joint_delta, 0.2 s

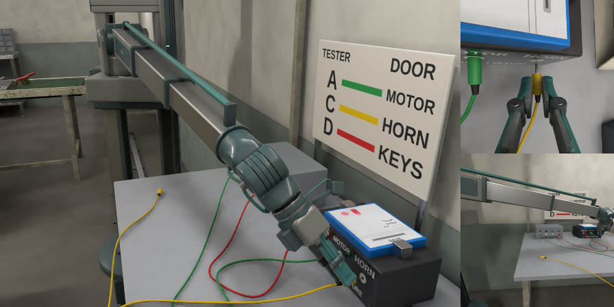R joints -29 81 280 281 33 -52 77, 983 634 61, 23 62 -75, 81 30 50, 11. Torso joints 704. Base. Camera 1537 462 487, -94 -4 -35, -4 100 0

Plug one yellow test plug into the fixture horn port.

R496500501501498502504489 B500500500
